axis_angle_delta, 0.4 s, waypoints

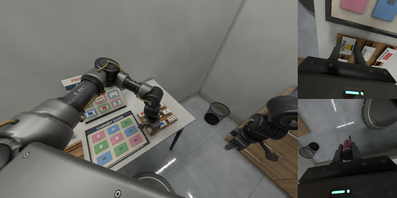R 410 -330 105, 0 0 -100, -71 71 0, 25. L 432 90 22, 0 -1 -100, 68 73 0, 39. Base. Head 16 47. Camera 127 22 639, 66 19 -73, 28 -96 0

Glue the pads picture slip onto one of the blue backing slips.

right position: 0.0 0.0 0.0; gripper: 0.0
left position: -0.1 0.3 1.7; gripper: 3.3
base: 0.0 0.0 0.0
